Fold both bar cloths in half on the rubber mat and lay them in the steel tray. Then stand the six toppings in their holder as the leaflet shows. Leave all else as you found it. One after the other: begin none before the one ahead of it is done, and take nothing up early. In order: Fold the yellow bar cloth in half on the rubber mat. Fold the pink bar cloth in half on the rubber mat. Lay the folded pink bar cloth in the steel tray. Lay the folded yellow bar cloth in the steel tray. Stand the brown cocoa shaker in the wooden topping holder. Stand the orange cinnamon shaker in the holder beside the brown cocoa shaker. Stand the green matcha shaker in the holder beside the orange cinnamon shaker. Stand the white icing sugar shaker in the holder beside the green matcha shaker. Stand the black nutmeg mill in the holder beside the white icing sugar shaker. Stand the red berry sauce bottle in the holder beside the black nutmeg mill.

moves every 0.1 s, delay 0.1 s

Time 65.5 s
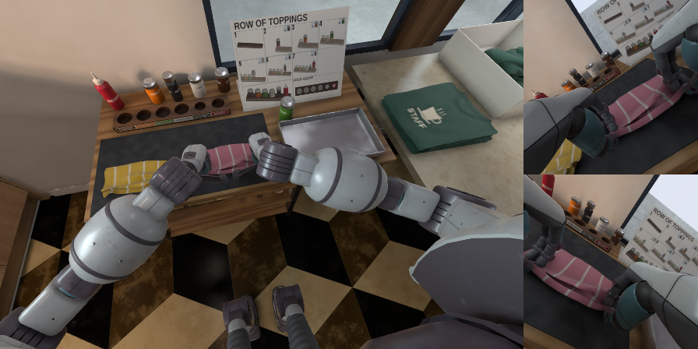C564 R498656343499600507481493598000t522550650i532569653m509571652e616621286 L454657332499600507519507402000t523450650i533430653m509431652e381627219

R501501499t501504499i500497500m500498500 Lt499497499i500501500m500502500
R501501499501500500500t500501500i500499500m500499500 Lt499499500m500501500
Rt500499501m500500501 L500502500t499501501i500501500
Rt499498501 Lt499503502i500500501m500500501
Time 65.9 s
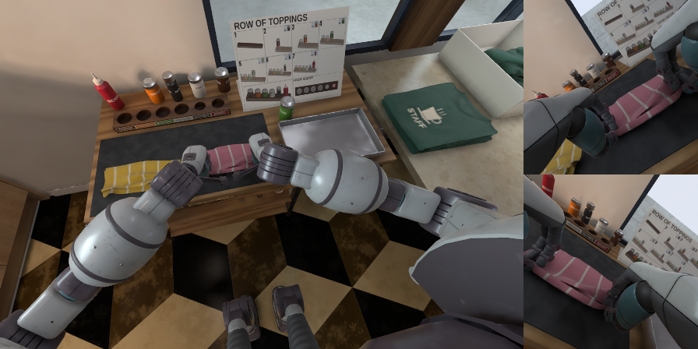C564 R498656342498600509481491598000t522550651i533569654m508570653e616621285 L453657332498600509519509402000t523450650i533430653m509430653e380627218

Rt499497501i501500500m500501500 Lt498504502i500499501m500499501
R500502500t499496501m501501500 Lt498505502
hold
Rt499495502i500501501m500501501 Lt498506502
Lm500500501
Rt499497501i500499500m500499500 Lt499504501m500501500
Rt500503499i499496499m500496499 Lt499499499i500503499m500504499
R500503499t501509497i499493498m500494498 Lt500493497i499506498m499506497
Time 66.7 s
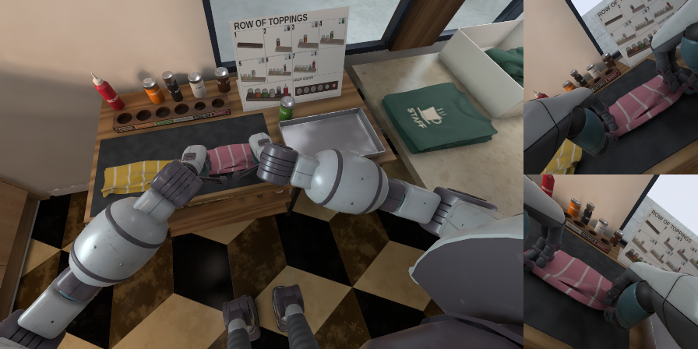C564 R498656343498600509481491598002t522549652i534570655m509572654e616621285 L453657332498600509519509402000t523450651i533430654m509430654e381627218

Rt501510497i499493498m499494498 Lt500491497i499507498m499507497
Rt501510497m499494498 Li499506498
R500503500t501511497
Ri498493497
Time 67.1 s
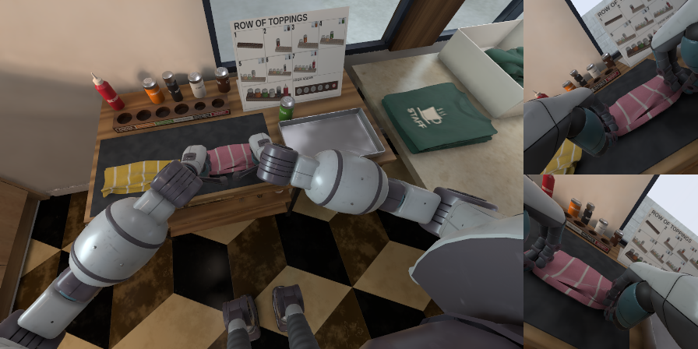C564 R498656342498600509481491598000t522550652i534568654m508569654e616621285 L453657332498600509519509402000t523449651i533431654m509432653e380627218

Rt501511496m500494497 Lt500491497
Ri498492497
hold
R500500501 L499501500
R500492502499500500500e499497507 L499493501
R499483503e498495511 L499483503499500500500
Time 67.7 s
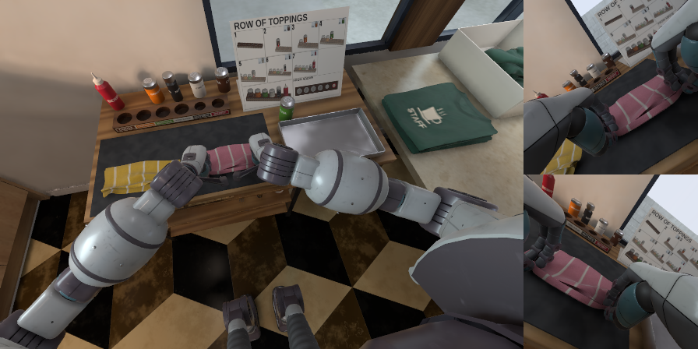C564 R498655342499600508481491598000t522551651i533569654m509568653e616621285 L453657331498600509519509402000t523449651i533431654m509432653e380627218

R499475504499500500500m500495498e496494513 L499474504498500500500
R499473504e494495513 L499472504
R499474504499500500500e494495512 L500475503498500499500
R499480503498500500500 L500480503
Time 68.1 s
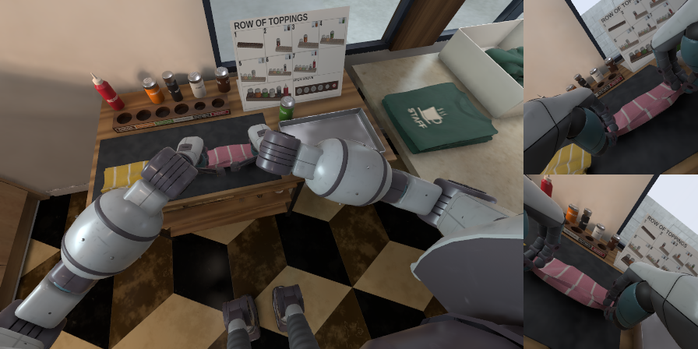C564 R498646344499600507481493598000t523551651i533569654m509567653e615619289 L453647332498600507519507402000t523449651i533431654m508433653e380626223

R499488501 L499489502
hold
hold
hold
hold
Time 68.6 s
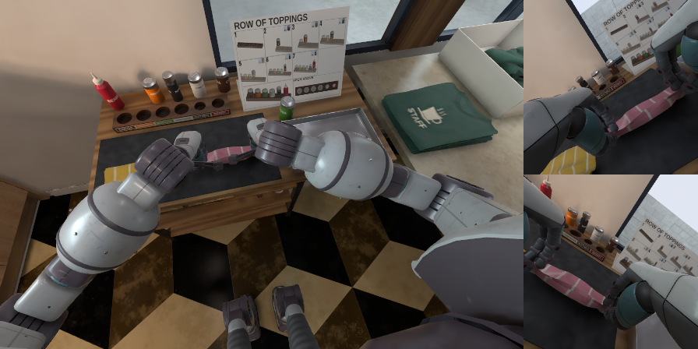C564 R497641344498600506481494598000t523551651i533569654m509567653e614618292 L453643333499600506519506402000t522449651i533432654m508433653e380626226

R499492507 L499491507
R498481513499501499500 L497481514499500500500
R496469522498501499500 L495469523498500500500e502493535
R495463526497500500500 L494464529497500500500e503491544
R496458530497500500500 L496458534497499499500e506489550
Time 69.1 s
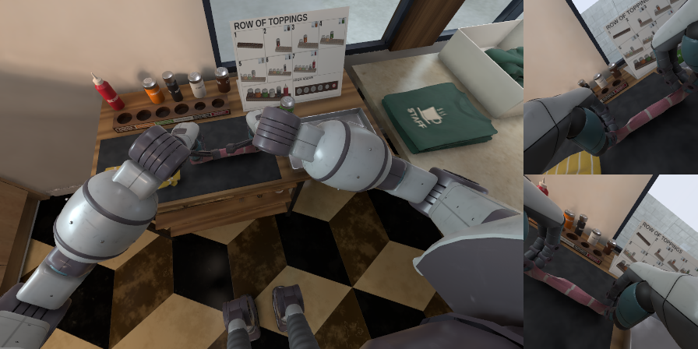C564 R497635349499600505482495598000t523551652i533569654m509567653e611617297 L452636338499600505519505402000t522449651i533432654m508433653e380624233

R502458531497500499500 L502458534497500499500
R517462532e505476522 L516462534498500500500
R533470532498499500500 L532471533498499500500
R550482530 L549482529
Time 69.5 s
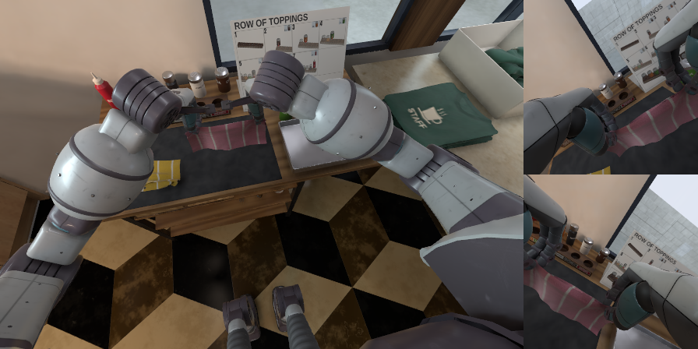C564 R498618361500600501481499598000t523551652i533569654m509567653e607610308 L453620352500600501519501402000t522449651i533432654m508433653e386620254

R559492526 L559491525
R563498522500499500500 L563497522e548501541
R562498521 L562498521501499500500e548498538
R562498522501499500500 L562499521e548495536
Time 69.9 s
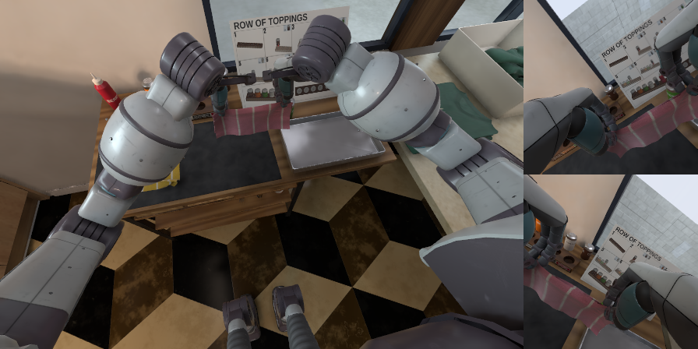C564 R519613371500600499480501598000t523551652i533569654m509567653e624600303 L474615362500600499520499402000t522449651i533432654m508433653e403620274

R562499523 L562500521500499500500e536482540
R563499523500499500500 L563499521e520464548
R563499523 L562498521501499500500e512449553
R562499522500499500500 L561499521e515445552
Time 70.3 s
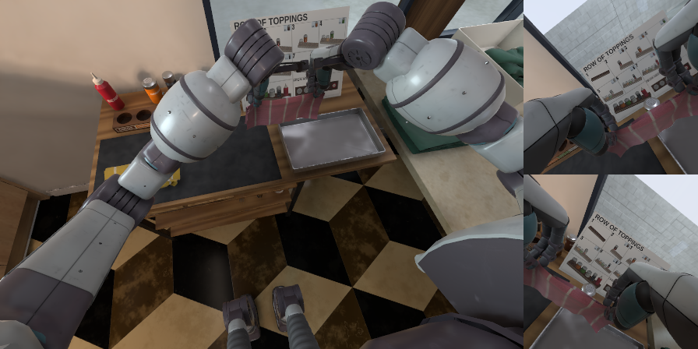C564 R545613381500600500479500598000t523551652i533569654m509567653e643588293 L500615371499600499521500402000t522449651i533432654m508433653e418613291

R561499521 L560499521500499499500e529457542
R558500520 L557500520e542476528
R552503518500499501500 L552503517e545491516
R535511513 L535510512501500499500e531499506
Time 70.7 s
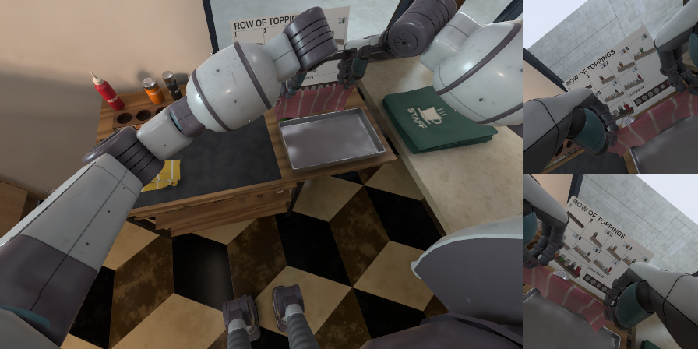C564 R569613390501600499478501597000t523551652i533569654m509567653e656574283 L524615380499600499523500403000t522449651i533432654m508433653e430596309

R518517507 L517517507e514505499
R504514503501500499500 L503515502
L499506501
hold
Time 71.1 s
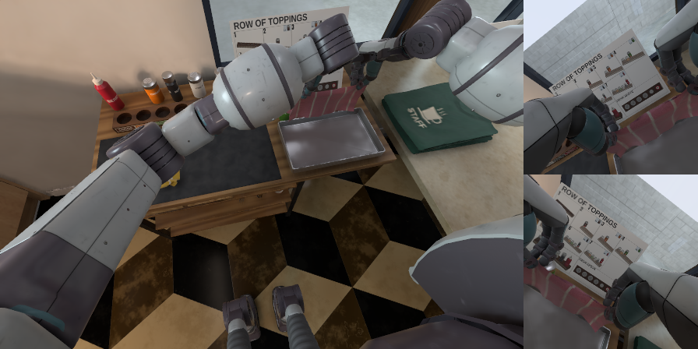C564 R579618394500600499477500597000t523551652i533569654m509567653e659571279 L534620383499600500523500403000t522449651i533432654m508433653e439596310

L500500500
hold
hold
R500500500
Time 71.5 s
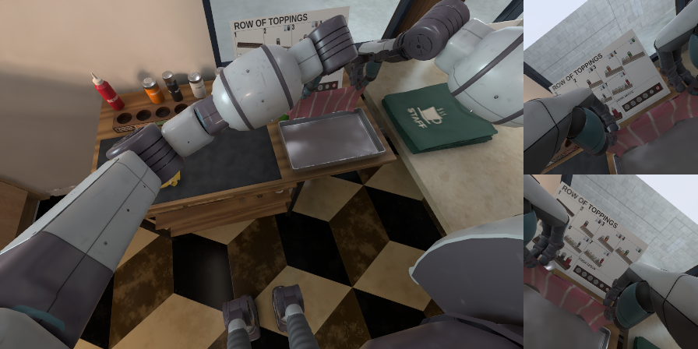C564 R579618394500600500477500597000t523551652i533569654m509567653e659571280 L534620383500600500523500403000t522449651i533432654m508433653e439596310

hold
hold
hold
hold
